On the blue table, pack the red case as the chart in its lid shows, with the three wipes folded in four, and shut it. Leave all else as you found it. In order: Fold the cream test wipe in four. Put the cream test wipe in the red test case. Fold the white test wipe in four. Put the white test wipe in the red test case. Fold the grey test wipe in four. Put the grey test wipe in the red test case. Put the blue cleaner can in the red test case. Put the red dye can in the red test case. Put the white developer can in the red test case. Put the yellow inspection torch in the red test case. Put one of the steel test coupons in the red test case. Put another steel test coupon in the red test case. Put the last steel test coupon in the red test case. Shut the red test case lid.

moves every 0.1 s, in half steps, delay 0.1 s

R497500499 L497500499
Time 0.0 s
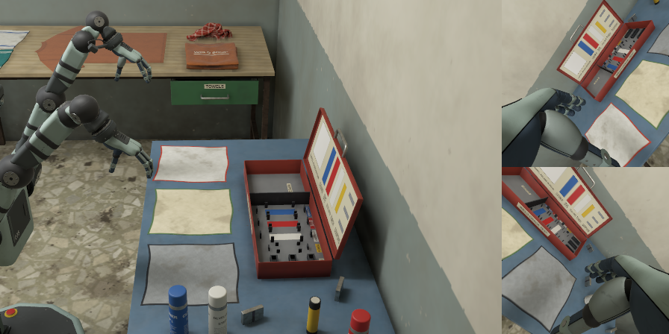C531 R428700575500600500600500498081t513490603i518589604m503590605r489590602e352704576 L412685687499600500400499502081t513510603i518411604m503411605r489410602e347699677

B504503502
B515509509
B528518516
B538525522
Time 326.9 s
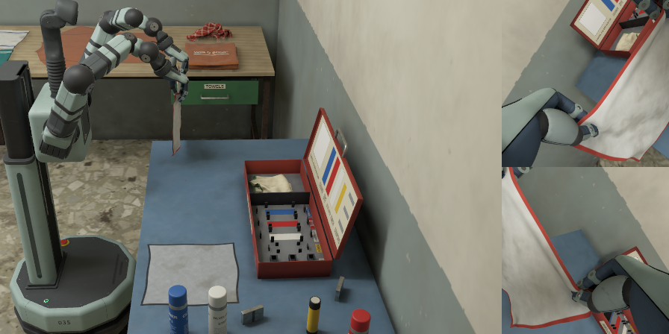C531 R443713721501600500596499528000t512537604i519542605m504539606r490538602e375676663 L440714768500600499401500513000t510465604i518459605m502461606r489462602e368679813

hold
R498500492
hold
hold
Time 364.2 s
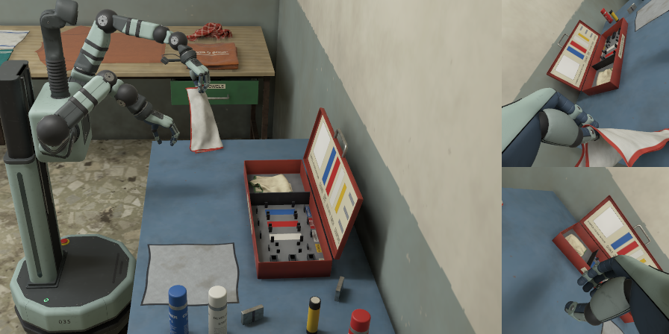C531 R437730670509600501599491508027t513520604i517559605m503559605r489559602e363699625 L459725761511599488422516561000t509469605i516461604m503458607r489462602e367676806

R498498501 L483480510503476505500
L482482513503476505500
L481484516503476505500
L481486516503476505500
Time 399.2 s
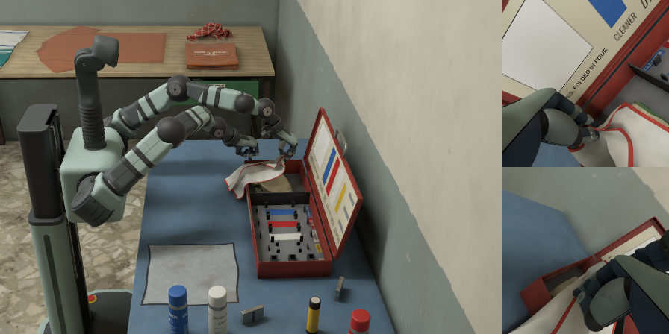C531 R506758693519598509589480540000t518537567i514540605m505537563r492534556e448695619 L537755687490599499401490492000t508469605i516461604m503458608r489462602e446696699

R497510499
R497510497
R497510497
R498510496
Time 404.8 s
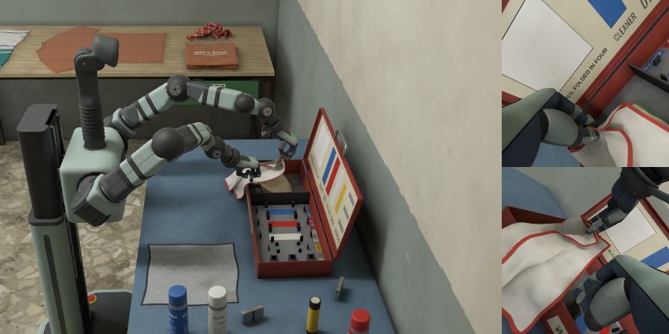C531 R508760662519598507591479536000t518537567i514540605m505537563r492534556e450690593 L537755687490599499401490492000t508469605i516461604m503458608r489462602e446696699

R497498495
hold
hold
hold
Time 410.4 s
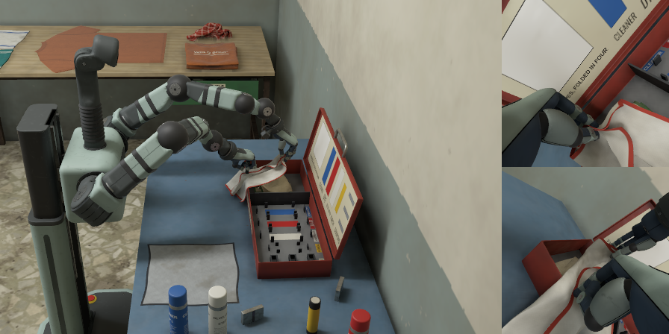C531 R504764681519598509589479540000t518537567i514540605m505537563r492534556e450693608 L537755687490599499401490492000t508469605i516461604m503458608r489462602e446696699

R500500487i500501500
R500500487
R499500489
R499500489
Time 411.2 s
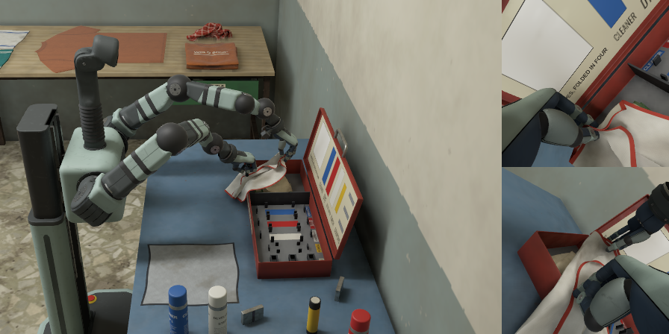C531 R504764676519598509589479540000t518537567i515539604m505537563r492534556e451693604 L537755687490599499401490492000t508469605i516461604m503458608r489462602e446696699

hold
hold
Ri499502501
hold
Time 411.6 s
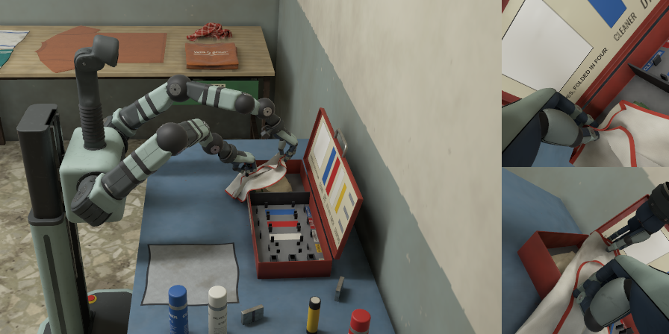C531 R504764676519598509589479540000t518537567i515539604m505537563r492534556e451693604 L537755687490599499401490492000t508469605i516461604m503458608r489462602e446696699

Ri499504501
hold
hold
Ri499501500
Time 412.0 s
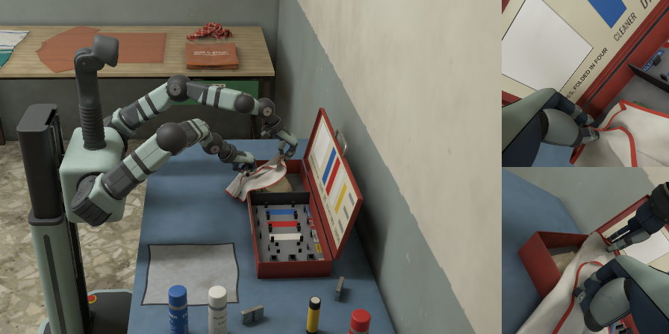C531 R504764676519598509589479540000t518537567i514541605m505537563r492534556e451693604 L537755687490599499401490492000t508469605i516461604m503458608r489462602e446696699

hold
hold
hold
Ri500499500
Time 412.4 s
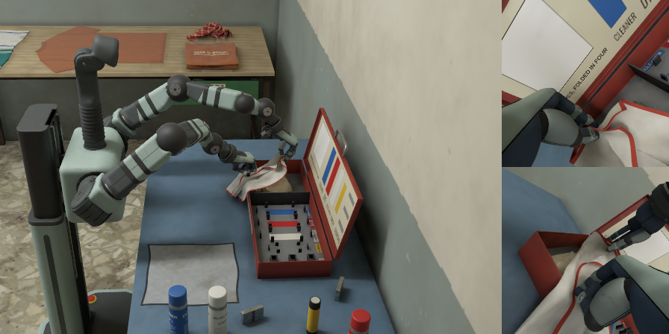C531 R504764676519598509589479540000t518537567i514542605m505537563r492534556e451693604 L537755687490599499401490492000t508469605i516461604m503458608r489462602e446696699

hold
Ri500498500
Ri500497499
hold
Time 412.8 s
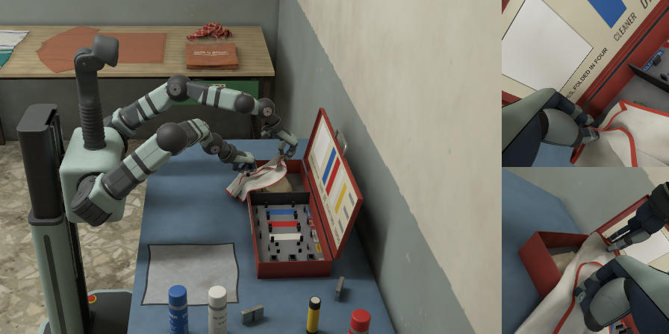C531 R504764676519598509589479540000t518537567i514542605m505537563r492534556e451693604 L537755687490599499401490492000t508469605i516461604m503458608r489462602e446696699

hold
hold
hold
hold
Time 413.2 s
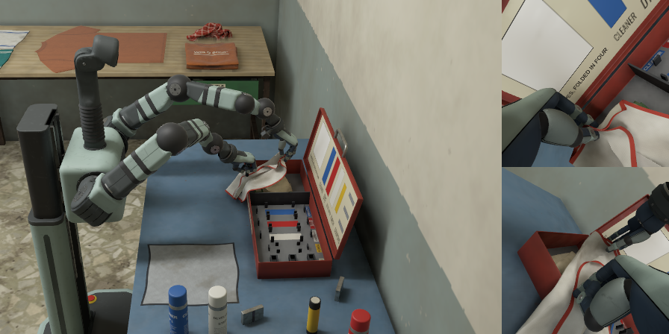C531 R504764676519598509589479540000t518537567i515539604m505537563r492534556e451693604 L537755687490599499401490492000t508469605i516461604m503458608r489462602e446696699

hold
hold
R499500503i499501500
R498500510i499502501
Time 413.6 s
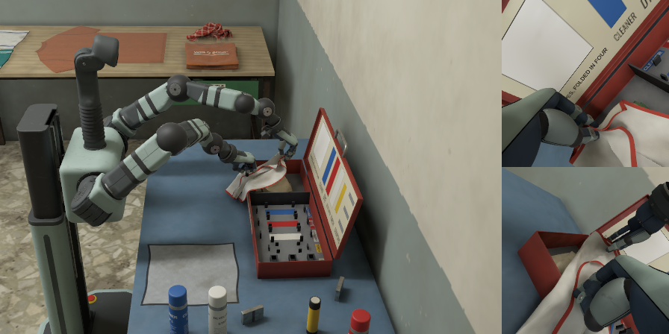C531 R504764676519598509589479540000t518537567i515538604m505537563r492534556e451693604 L537755687490599499401490492000t508469605i516461604m503458608r489462602e446696699

R498500514i499502501
R496500515
R496500515i499502501
R497500517
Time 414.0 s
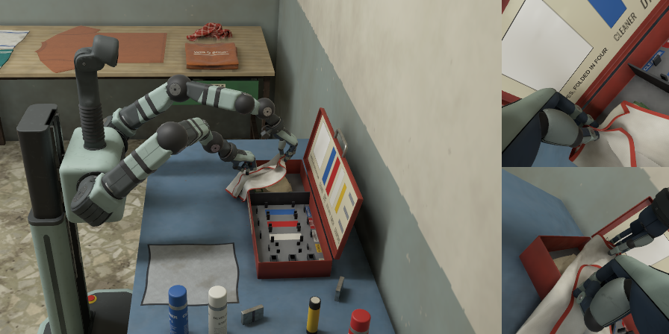C531 R504764679519598509589479540000t518537567i515540604m505537563r492534556e450693607 L537755687490599499401490492000t508469605i516461604m503458608r489462602e446696699

R497500517
R497500517
R498498514
R498498514i499502501
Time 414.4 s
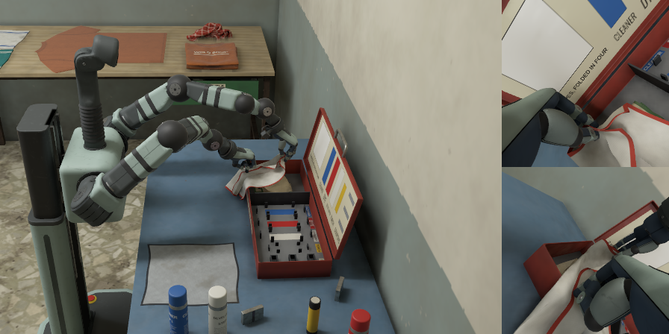C531 R504764683519598509589479540000t518537567i515540604m505537563r492534556e450694610 L537755687490599499401490492000t508469605i516461604m503458608r489462602e446696699

R498500514
R498500514
R496500515
R496498515
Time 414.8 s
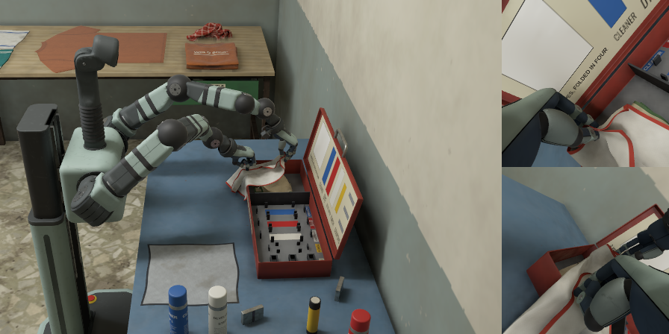C531 R504764686519598509589479540000t518537567i514542605m505537563r492534556e450694613 L537755687490599499401490492000t508469605i516461604m503458608r489462602e446696699

R496498511i500499500
R498500505
Ri500498499
hold
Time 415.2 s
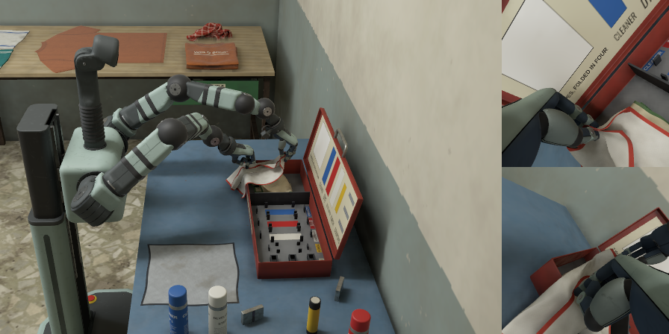C531 R504764689519598509589479540000t518537567i514542605m505537563r492534556e449695616 L537755687490599499401490492000t508469605i516461604m503458608r489462602e446696699

hold
hold
hold
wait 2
R497492497501498497500 L502498499500500496500
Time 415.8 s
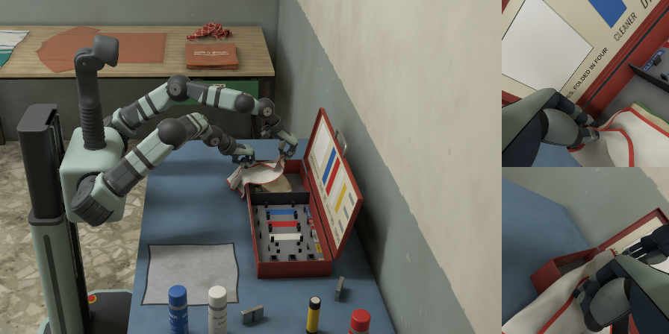C531 R504764689519598509589479540000t518537567i515538604m505537563r492534556e449695616 L537755687490599499401490492000t508469605i516461604m503458608r489462602e446696699

R492484497 L506498499501500493500
R491480495502500495500 L507498497500500491500
R490478493502500495500 L509498496500500491500
R490478493503500497500 L510496498500500491500
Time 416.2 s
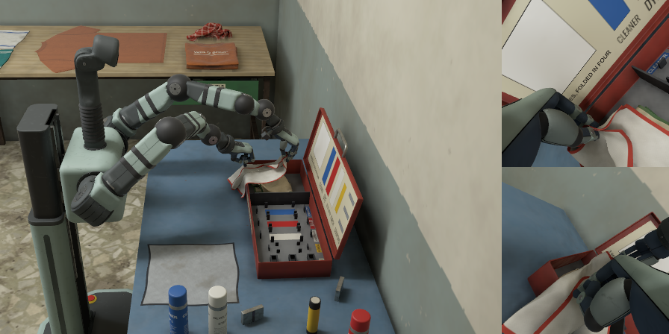C531 R503761688522597510588476540000t518537567i515538604m505537563r492534556e448693615 L539755687495600500400495492000t508469605i516461604m503458608r489462602e446696699

R491478491503500497500 L511498499501500488500
R491480491502498495500 L511498499500500487500
R490482489502498495500 L511496499501500488500
R491484486503500492500 L512498501500500491500
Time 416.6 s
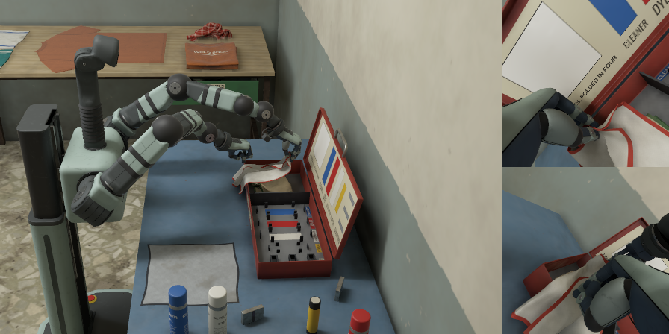C531 R501757687525596511587473541000t518537567i515538604m505537563r492534556e446690612 L542754687503600500400503492000t508469605i516461604m503458608r489462602e446696700

R493486481503500492500 L513498500500500491500
R494488477503500492500 L515496500500500491500
R494488472505500491500 L515494500500500491500
R495490469505500491500 L513492500500500491500
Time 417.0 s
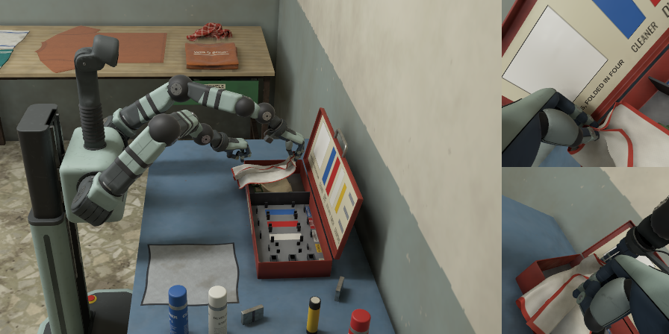C531 R500754683531594514585466540000t518537567i515538604m505537563r492534556e445688608 L546754687510600500401510492000t508469605i516461604m503458608r489462602e446697700

R495492469503500492500 L512492501500500491500
R496494471503500492500 L507492501501500493500
R498496472503500492500 L502490499501500493500
R499498474504500494500 L499486498501500493500
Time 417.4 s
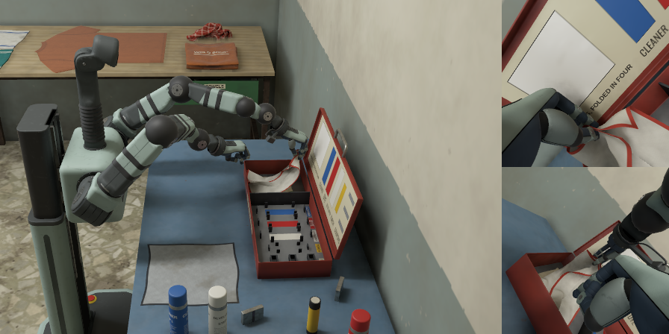C531 R500752676536592517583460539000t518537567i515538604m505537563r492534556e444686602 L549752687516599501402516492000t508469605i516461604m503458607r489462602e447698700

R498500477504500494500 L497484499
R502500479503502492500 L497482499501500497500
R504500480503502492500 L497478499501500497500
R505498482504500494500 L496476500
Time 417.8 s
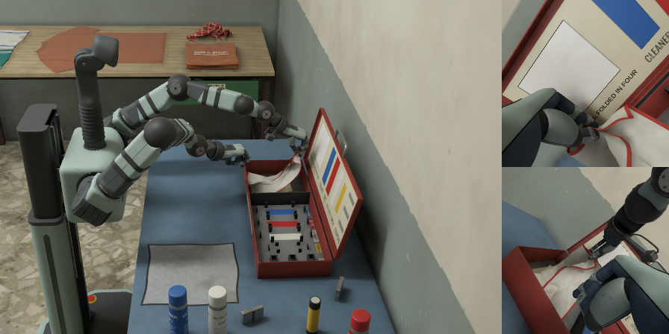C531 R501752672542589519581455537000t518537567i515538604m505537563r492534556e444685598 L549749687519598502402519492000t508469605i516461604m503458607r489462602e446696700

R506498484504500494500 L497476499499500498500
R506500484502500495500 L497476499500500496500
R505500487502500495500e510510484 L497478499
R501500493
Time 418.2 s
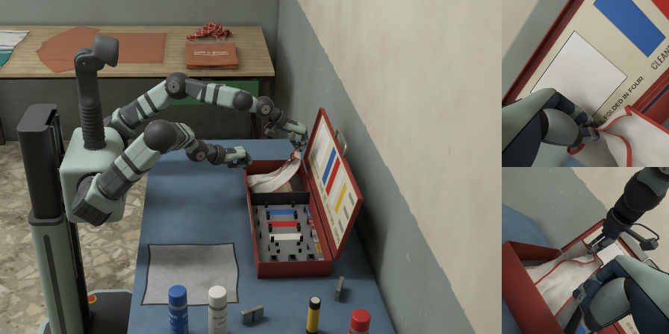C531 R502752668545587521579450536000t518537567i515538604m505537563r492534556e445685594 L549744687521598502403521492000t508469605i516461604m503458607r489462602e445694700

L498496501
hold
hold
hold
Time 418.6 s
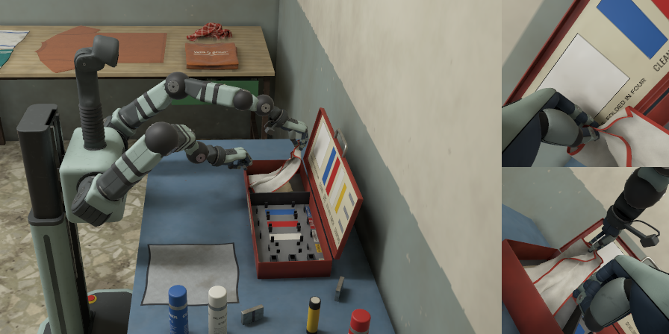C531 R503752668546586521578449536000t518537567i515538604m505537563r492534556e446686593 L549743687521598502403521492000t508469605i516461604m503458607r489462602e444694700

hold
L497498497
R496498502
L497498497
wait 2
